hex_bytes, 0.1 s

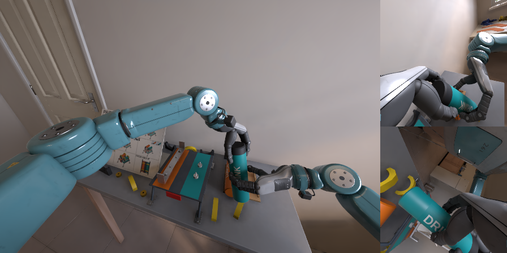R 165 339 301, -56 31 77, -81 0 -59, 50, tips 15 14 124, 24 79 125, 6 79 125. L 154 278 319, 17 95 -26, -81 -2 -59, 53, tips 15 -10 124, 24 -77 126, 7 -79 126. Base. Head -1 28. Camera 1303, 0 48 88, 100 0 0

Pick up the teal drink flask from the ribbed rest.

800800800800800800A3B800800800800800800800800800800800800800800800A7F8196E47A77F18937DE7F288C7D5800800800800800
